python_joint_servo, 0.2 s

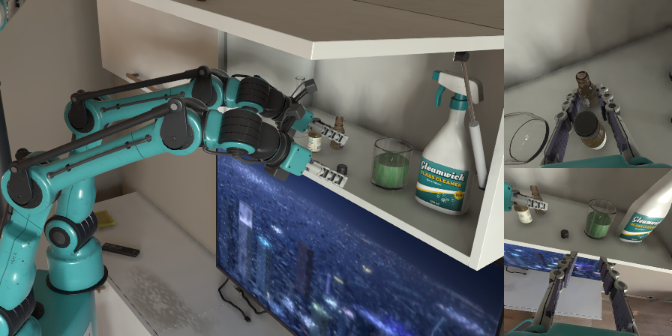R joints 2 22 64 49 54 117, 716 -44 1652, 61 59 -53, 69 -72 0, 44. L joints -7 15 73 -49 47 -121, 727 230 1630, 74 46 -48, 53 -85 0, 30. Torso joints 372. Camera 706 -1082 2141, -13 90 -42, 99 15 3
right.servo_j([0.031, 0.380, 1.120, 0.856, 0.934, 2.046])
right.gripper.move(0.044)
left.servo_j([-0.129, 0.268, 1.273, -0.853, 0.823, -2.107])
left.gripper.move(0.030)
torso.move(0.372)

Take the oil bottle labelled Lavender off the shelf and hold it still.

left.servo_j([-0.131, 0.268, 1.272, -0.854, 0.825, -2.106])
left.gripper.move(0.000)
